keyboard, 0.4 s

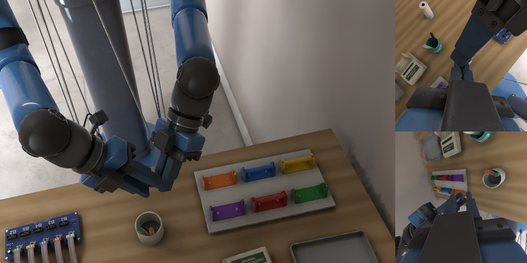R -101 658 353, 65 76 -1, -74 63 -25, 24. L -77 683 370, -33 76 -57, -70 21 68, 9. Camera 833, -1 81 59, 100 1 0

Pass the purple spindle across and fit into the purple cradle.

R> a16 r17 k1 q1 L> d22 f8 w1 i1 e1 l5 x9
